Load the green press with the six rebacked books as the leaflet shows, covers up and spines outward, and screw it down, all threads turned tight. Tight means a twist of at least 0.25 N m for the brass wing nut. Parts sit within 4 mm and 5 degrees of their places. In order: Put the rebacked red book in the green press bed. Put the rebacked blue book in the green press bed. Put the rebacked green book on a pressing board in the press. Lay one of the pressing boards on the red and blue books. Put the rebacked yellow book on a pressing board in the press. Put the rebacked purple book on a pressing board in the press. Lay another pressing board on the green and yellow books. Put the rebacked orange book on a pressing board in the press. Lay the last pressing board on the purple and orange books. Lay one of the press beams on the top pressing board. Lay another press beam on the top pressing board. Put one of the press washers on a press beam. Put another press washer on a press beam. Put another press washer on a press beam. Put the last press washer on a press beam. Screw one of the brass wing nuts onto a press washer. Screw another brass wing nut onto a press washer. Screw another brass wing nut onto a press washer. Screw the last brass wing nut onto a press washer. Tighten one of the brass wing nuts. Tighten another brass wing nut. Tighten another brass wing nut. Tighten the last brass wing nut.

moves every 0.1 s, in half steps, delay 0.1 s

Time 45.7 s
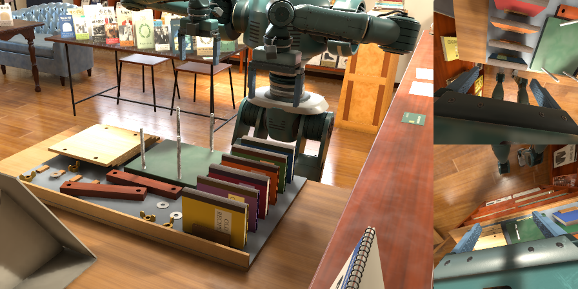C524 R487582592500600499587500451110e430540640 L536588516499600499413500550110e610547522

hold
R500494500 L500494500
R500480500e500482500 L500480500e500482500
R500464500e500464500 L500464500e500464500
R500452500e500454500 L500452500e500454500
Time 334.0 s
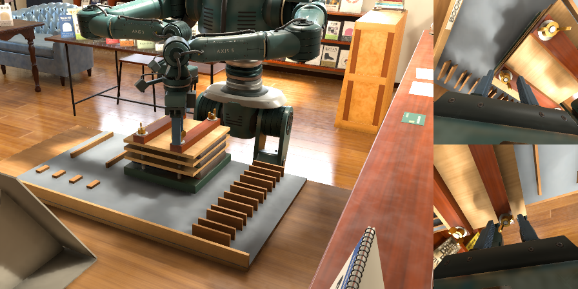C524 R473608555500600500409500541050e407554592 L476609502499600499496501600050e551550516

R500500500500382500500 L502500499500426500500
R498500501500382500500 L502500499500426500500
R498500501500382500500 L500500500500426500500
R497500500500390500500 L500500500501426502500
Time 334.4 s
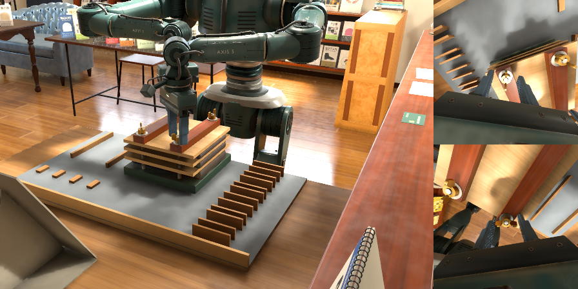C524 R473608555500600500409499458050e407553591 L476609502499600499445501583050e551551516

R499500498500430500500 L500500500501426502500e502496499
R500500500500472500460e500494500 L502500499500430500460
R500500500500496500460 L502498499500456500460
R500500500500500500460 L500500500500484500460
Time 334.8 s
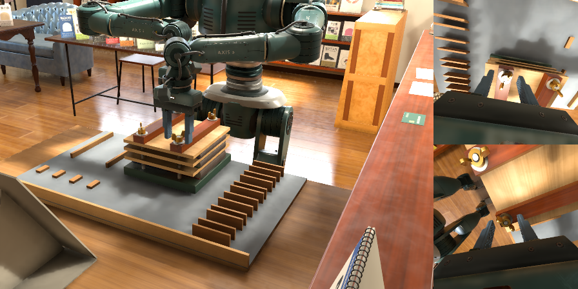C524 R473608555499600499443499418045e407552592 L476609502499600499410500544049e551551516

R500500500500500500465 L500502500502498499460
L500500500
hold
hold
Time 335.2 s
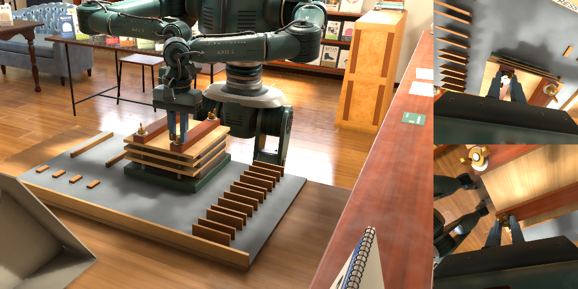C524 R472608555499600499443499418019e407551592 L476609502500600500407500537018e551551516

hold
L500498500498506501500
L500498500498530501500
R501500502500508500500 L500498500500556500500
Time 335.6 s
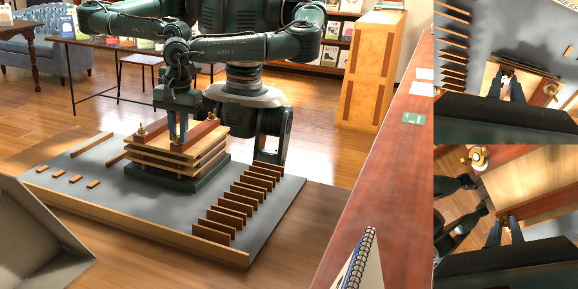C524 R472608555499600499443499418018e407551592 L476609502500600500408500539018e551551516

R501500502500548500500 L500498500500572500500
R501500502500592500500 L500498500500574500500
R503500500500614500500e500508500 L500498500500574500500
R503500500500618500500 L500498500500574500500
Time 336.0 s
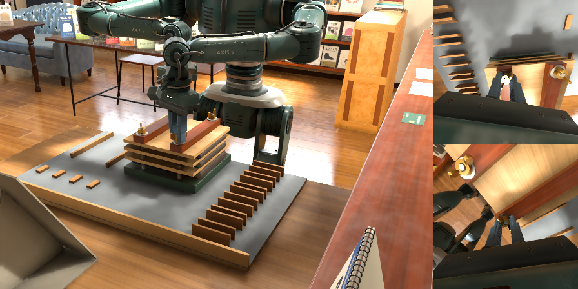C524 R472609555499600499419499441018e407552592 L476609502499600500435500576018e551551516

R503500500500618500500 L500498500500574500500
R502500499500618500500e500504500 L500498500500574500500
R502500499500618500500 L500498500498574501500e502494499
R502500499500618500500 L500498500498574501500
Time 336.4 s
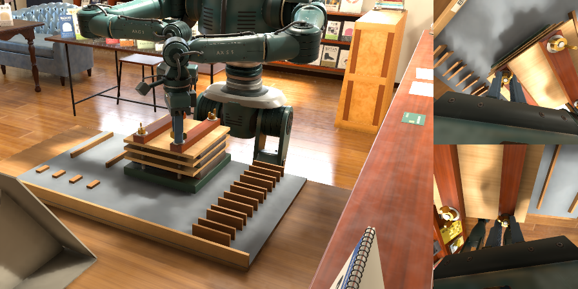C524 R473609555500600500402500522018e407554592 L476609502499600500483500599018e551552516

R502500499500618500500 L500498500500576500500
R502500499500618500500 L500498500500576500500
R500500497500620500500 L500498500500574500500
R500500497500620500500 L500498500498574501500e502492499
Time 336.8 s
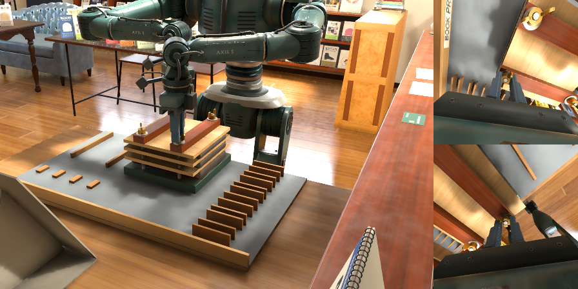C524 R473609555500600500452500588018e407556592 L476609503499600500536500593018e551551516

R500500497500618500500 L500498500498574501500
R499500498500618500500 L500498500498574501500
R499500498500618500500e501508502 L500498500500574500500
R499500498501620502500 L500500500500576500500
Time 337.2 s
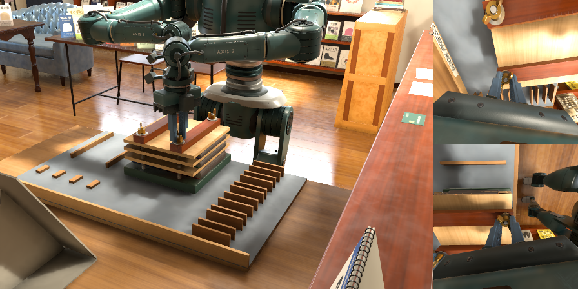C524 R473609555501600499535500594018e407559592 L476609503499600500579501562018e551550516

R499500498501618502500 L499500498498574501500
R497500500500618500500 L499498498498574501500
R497500500500618500500e500510503 L499498498498574501500e502492499
R497500500500618500500 L499500498498574501500
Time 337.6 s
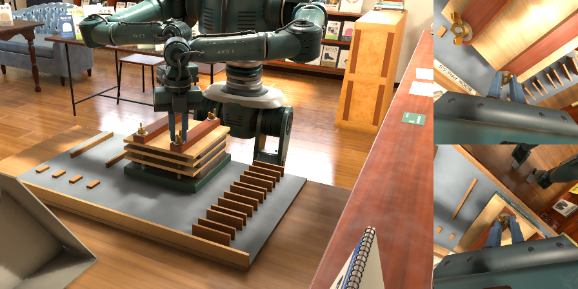C524 R473609555500600499594500535018e408562593 L476609503499600500599501512018e551551516

R498500501500618500500 L499500498498574501500
R498500501500618500500 L499500498498576501500
R498500501500618500500 L499500498498574501500
R498500501500620500500e502514503 L499500498498574501500e501494502
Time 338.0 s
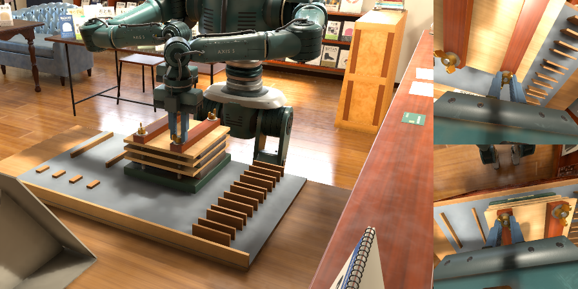C524 R473609555500600499588499452018e408565593 L477609503500600500591500459018e551550516

R498500501500620500500 L499500498498574501500
R500500503500618500500 L499500498498576501500
R500500503500618500500 L499498498500574500500
R501500502500610500500e506514501 L497498500500570500500
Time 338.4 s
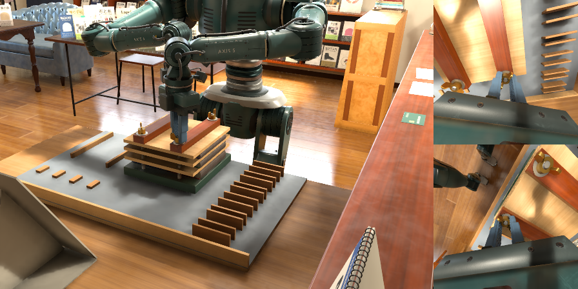C524 R472609555500600499521499402018e409569594 L477609503499600499557500418018e552550516

R501500502500570500500 L497498500500544500500
R501500502500528500500
hold
L498498501500500503500
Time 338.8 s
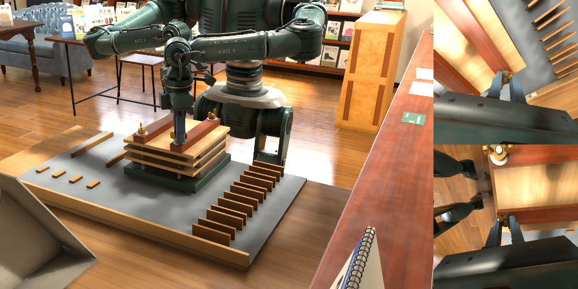C524 R472609555500600499469499405018e410571594 L477609503500600500528500404018e552550516

hold
hold
R500500500500466500532 L497498502500454500532
R500500500500432500500 L497498502500406500500e496498501
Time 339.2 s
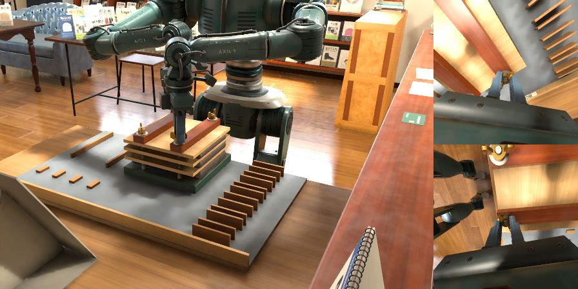C524 R472609555500600499469499405018e410571594 L477609503499600500528500404018e552550516

R499500498500418500500 L498500501500384500500
R499500498500418500500 L499502498500382500500e503498500
R500500500500418500500 L500502500501382502500
R500498500500416500500 L497500500500382500500
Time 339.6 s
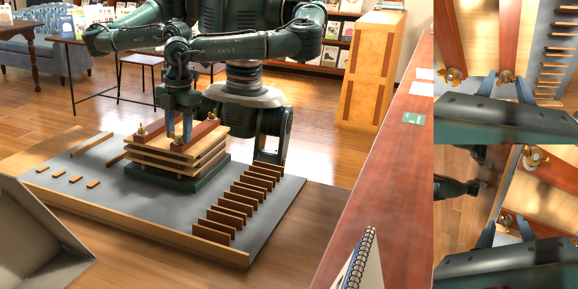C524 R472609555500600499522499402050e409568594 L476609503499600499586500448048e551550516

R500498500500416500500 L498500501502384499500e496500501
R499500498500418500500 L498500501502384499500
R499500498500418500500 L499500498500382500500
R502502499500418500500 L499500498500382500500
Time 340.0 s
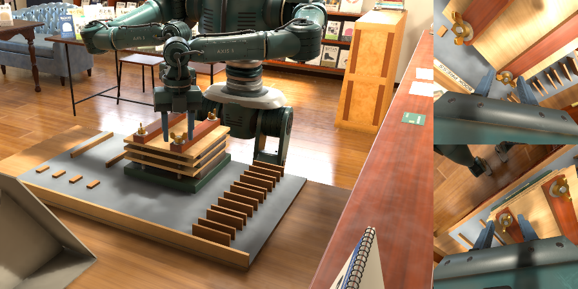C524 R472609555500600499573499432050e408566594 L476609503499600500595501530050e551550516

R502500499500416500500 L499500498500382500500e498502501
R502500499500416500500 L500500497500384500500
R500500500500416500500 L502502499500384500500e500500500
R500500500500418500500 L502502499500382500500
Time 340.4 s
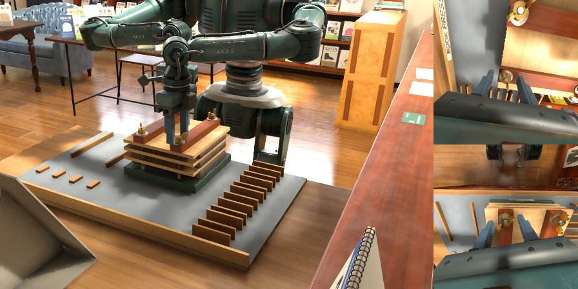C524 R473609555500600499599500486050e408563593 L476609502499600499540501591050e551551516

R500498500500418500500 L500498497500382500500
R501500502500418500500 L502500499500384500500e500502500
R502500499500416500500 L500500500501384502500
R502500499500416500500 L500500500501382502500e502498499
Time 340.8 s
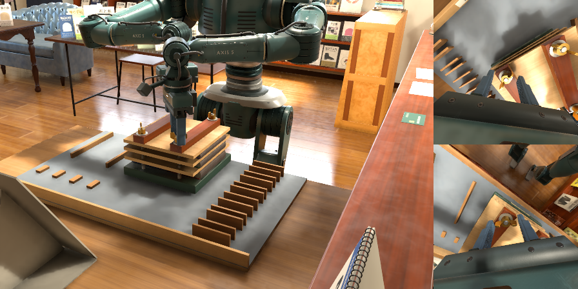C524 R473609555500600499590500544050e408561593 L476609502500600499458501591050e551552516

R500500500500418500500 L502500499500382500500
R501500502500418500500e496484498 L502498499500382500500
R501500502500416500500 L503500500500384500500
R501500502500416500500 L503500500501384502500
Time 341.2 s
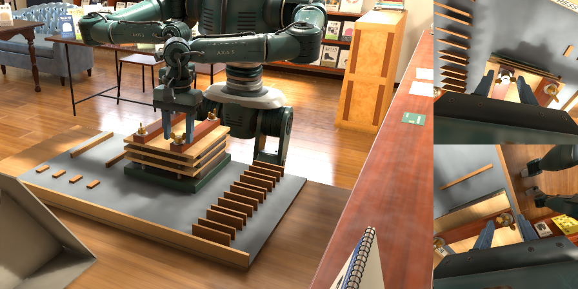C524 R473609555500600499549500587050e407559592 L476609502499600499404500529050e551552516

R500500500500418500500 L501500502501382502500e504500499
R500500500500418500500 L501500502500382500500
R500500500500416500500 L501500502502384499500
R501500502500416500500 L501500502502384499500
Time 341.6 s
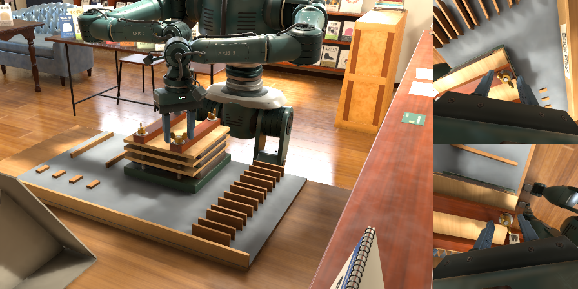C524 R473609555500600500491500600050e407557592 L477609502499600499415499447050e552553516

R501500502500418500500 L501500502500382500500
R500500500500424500493 L500500503500390500493e503502500
R498500501500450500500 L498500501500430500500
R498500501500480500493 L499500498500472500493
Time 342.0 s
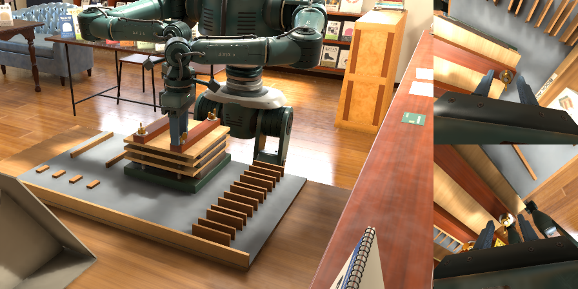C524 R473609555500600500437500578047e407556592 L477609503499600500482500402046e552554516

R500500500500498500493 L500500500500496500493
R500500500500502500493 L500500500500500500493
R500500500500500500493 L500500500500502500493
R500500500500500500493 L500500500500500500493
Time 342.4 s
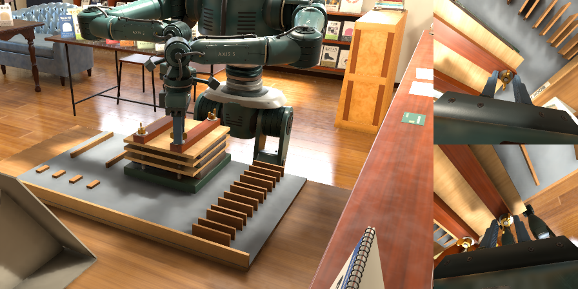C524 R473609555500600500431500572033e407556592 L477609503499600500494500400032e552554516

R500500500500500500493 L500500500500500500493
R500500500500500500493 L500500500500500500493
R500500500500500500493 L500500500500500500493
R500500500500500500493
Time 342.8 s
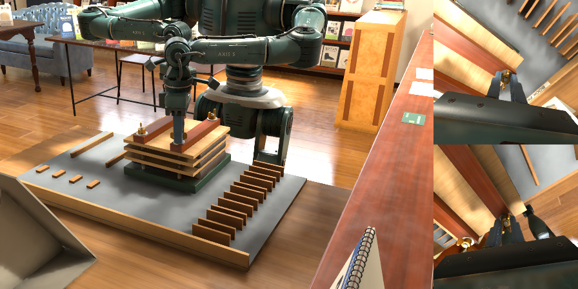C524 R473609555500600500430500572019e407556592 L477609503499600500494500400020e552554516

hold
R500500500500500500493 L500500500500508500493
R500500500500500500504 L500500500500548500504
L500500500500590500500
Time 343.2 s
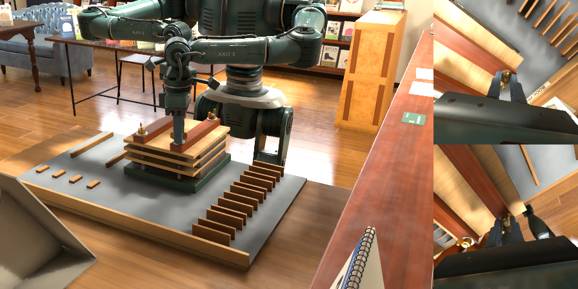C524 R473609555500600500430500572019e407556592 L477609503499600500492500400019e552554516

L500500500500612500500e500494500
L500500500500616500500
L500500500500618500500
L499500498500618500500e500494500
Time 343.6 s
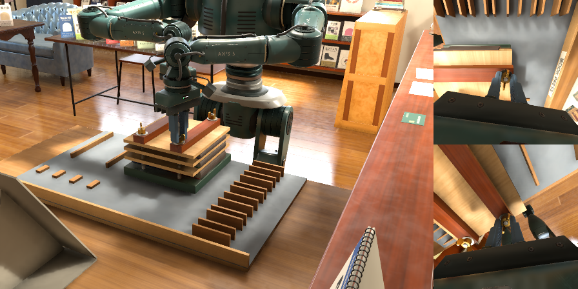C524 R473609555500600500430500572019e407555592 L477609502500600500428500431019e551553516

L499500498500618500500
R500500500500508500500 L499500498500618500500
R502500499498546501500 L499500498500618500500e500494500
R500500497498590501500 L499500498498618501500
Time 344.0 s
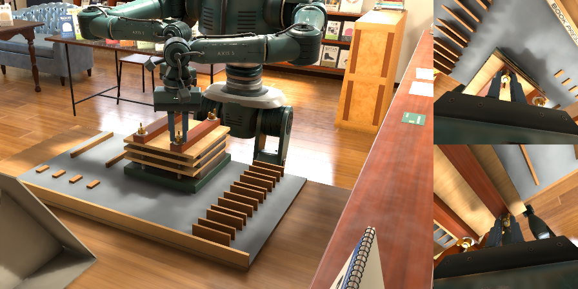C524 R473609555500600500432500573019e407555592 L476609502500600500400500509019e551553516

R500500497500612500500 L499500498498616501500
R500500497499616498500e500508503 L499500498500616500500e499494498
R499500498500616500500 L497500500500618500500
R499500498500616500500 L497500500500618500500
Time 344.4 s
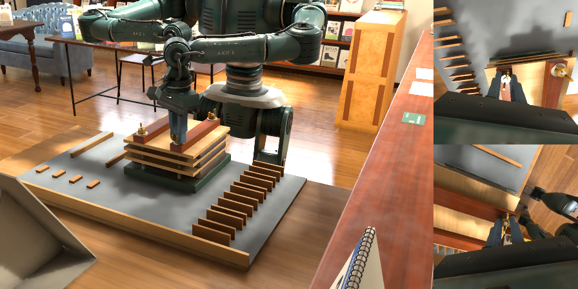C524 R473609555500600499498501600018e407557592 L476609502499600500441500580019e551552516

R499500498500616500500 L498500501498618501500e502492499
R499500498500616500500 L498500501498618501500
R499500498500616500500 L500500500498618501500
R497500500500618500500e500508503 L500500500500616500500
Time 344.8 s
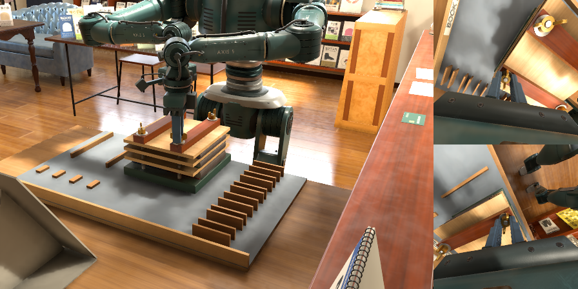C524 R473609555500600499573500569018e408560592 L476609503499600500522501598019e551551516

R497500500500618500500 L500500500500616500500
R497500500500616500500 L500500500497618500500e500496500
R498500501500616500500 L500500500498618501500
R498500501500616500500 L500500500500618500500
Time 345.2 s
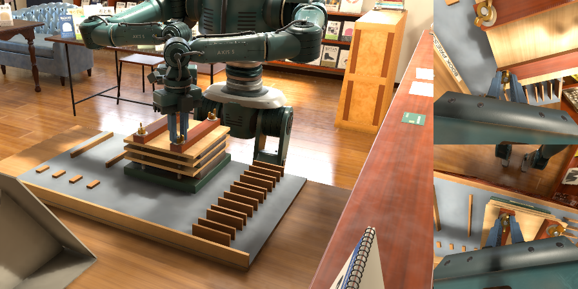C524 R473609555500600499600500491018e408563593 L476609503499600500587501548019e551551516

R498500501500616500500 L500500500500618500500e502492499
R498500501500618500500e506518501 L498500501498618501500
R498500501500618500500 L500500500498616501500
R500500503500616500500 L501500502500618500504
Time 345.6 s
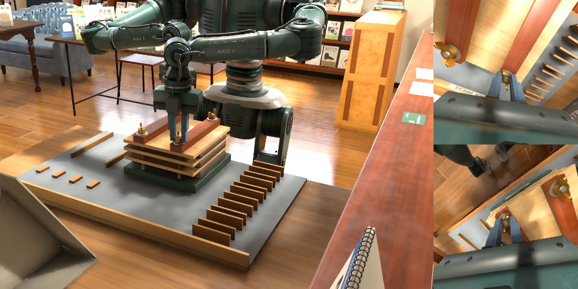C524 R472609555500600499560499420018e409567594 L477609503499600499594500466018e551549516

R500500503500616500500 L501500502500618500500
R500500503500610500500e504514502 L500500500500610500500
R501500502500572500500 L500500500500572500500
L500500500500530500504
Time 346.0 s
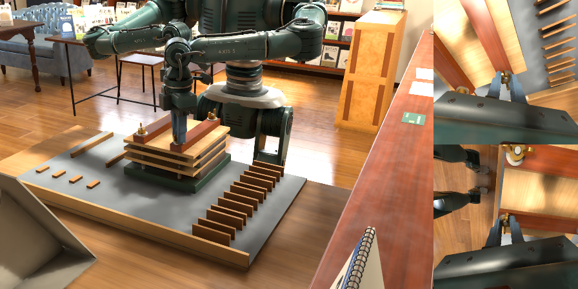C524 R472609555500600499482499402018e410571594 L477609503499600499539500408019e552550516

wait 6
L501500502
hold
hold
R500500500500466500532 L501500502500452500531e500498500
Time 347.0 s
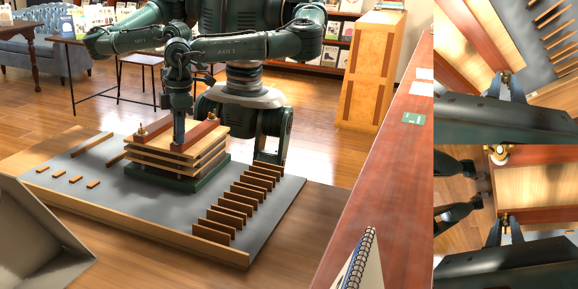C524 R472609555500600499470499404019e410571594 L477609503499600499528499404019e552550516

R500500500500430500500 L500500503500402500500
R499500498500414500500 L500500503501380502500e500502500
R499500498500412500500 L498500501501378502500
R499500498500412500500 L499500498500378500500e500498500
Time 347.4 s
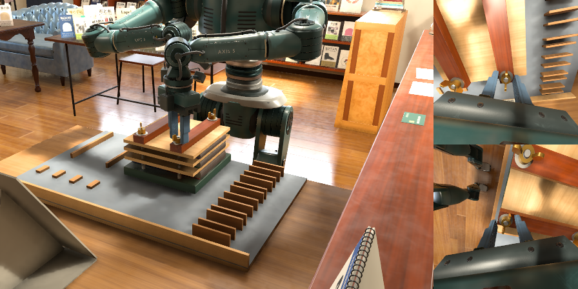C524 R473609555500600499510499401043e409568594 L477609503499600499574500433037e552550516

R500500500500412500500 L497502500502378499500
R500498500500412500500 L497498500500376500500
R499498498500414500500 L499498498500378500500e498502501
R500500500500412500500 L500500500500378500500
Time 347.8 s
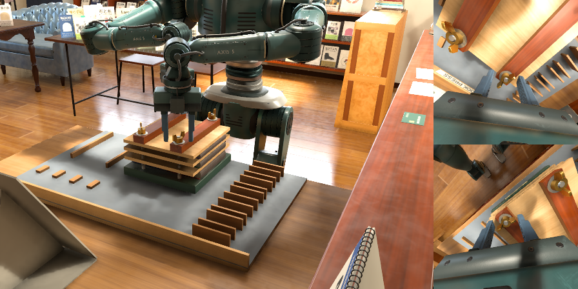C524 R472609555500600499567499426051e408566594 L476609503499600499599501515050e551550516

R502500499500412500500 L499500498501378502500e497500500
R502502499500412500500 L499502498500376500500
R502500499500412500500 L500500497500376500500
R500500500500412500500 L500500500500378500500e500498500
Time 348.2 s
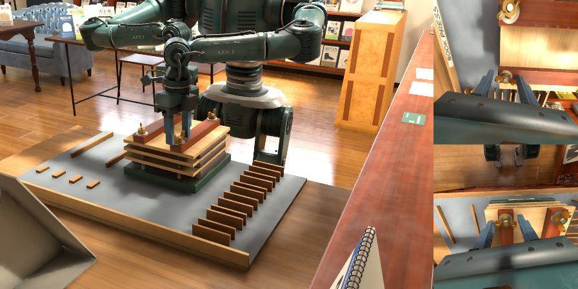C524 R473609555500600499598500481051e408564593 L476609503499600499550501586050e551551516

R500500500500418500493 L502500499500386500493
R500500500500448500500 L499500498500428500500
R500500500500480500493 L500500500501472502500
R500500500500498500493 L500500500500496500493
